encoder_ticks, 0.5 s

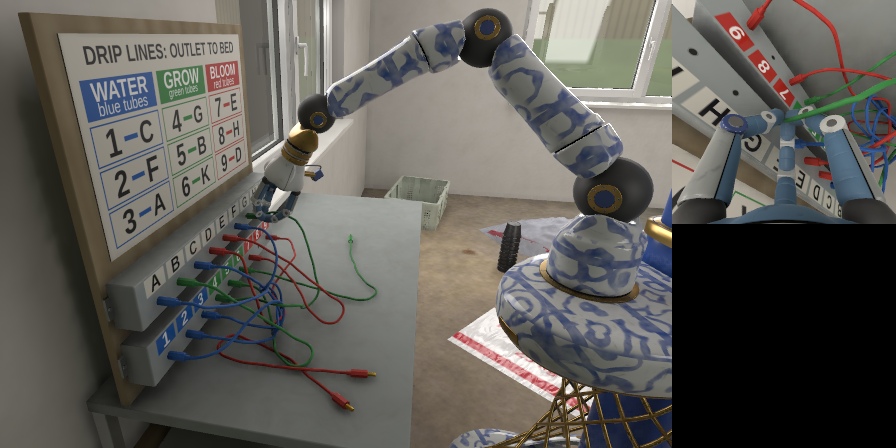R joints 52 42 35 87 -38 32 -93, 628 -294 172, 45 -19 -87, 3 98 -20, 1, tips 0 -9 145, 8 6 144, -3 7 143. Torso joints 513. Base. Camera 632 582 529, -17 -90 -40, -98 18 0
2635,2526,2448,3034,1614,2413,995,1,0,-9,145,8,6,144,-3,7,143,513,0,0,2048

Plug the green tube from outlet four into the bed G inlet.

2619,2552,2450,2993,1611,2423,985,5,0,5,137,-9,-5,133,9,-6,133,513,0,0,2048
